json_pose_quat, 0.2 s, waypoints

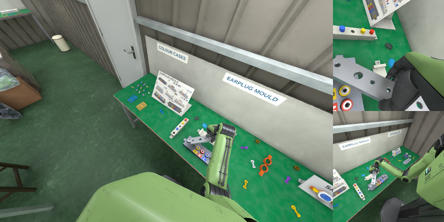R 501 -132 162, -18 -19 -97, 90 37 -24, 42, tips 14 18 124, 21 74 125, 4 75 126, -12 75 122. Base. Camera 118 28 870, 54 23 -81, 39 -92 0
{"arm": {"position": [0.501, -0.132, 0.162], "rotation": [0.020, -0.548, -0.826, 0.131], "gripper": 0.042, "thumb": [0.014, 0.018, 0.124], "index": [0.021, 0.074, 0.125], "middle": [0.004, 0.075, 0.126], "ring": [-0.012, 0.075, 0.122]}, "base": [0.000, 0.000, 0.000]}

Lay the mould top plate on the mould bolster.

{"arm": {"position": [0.489, -0.135, 0.168], "rotation": [0.019, -0.482, -0.860, 0.168], "gripper": 0.027, "thumb": [0.016, 0.060, 0.109], "index": [0.020, 0.050, 0.118], "middle": [0.004, 0.061, 0.122], "ring": [-0.012, 0.067, 0.120]}}
